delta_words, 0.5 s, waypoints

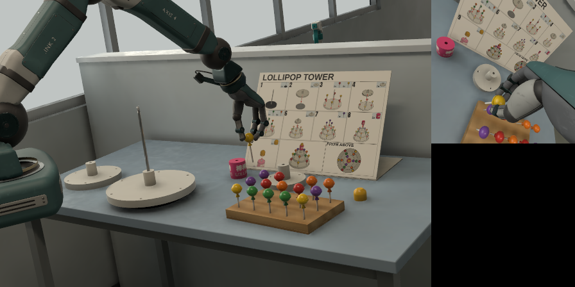R 29 421 1623, -14 99 -10, 81 17 56, 17, tips 15 29 124, 21 61 125, 4 61 125. Base. Camera 598, -3 26 97, 99 13 0

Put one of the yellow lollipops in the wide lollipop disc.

R left 152 down 17 away 133 ccw 19 close 15t500507498i500496499m500497499 B500500500
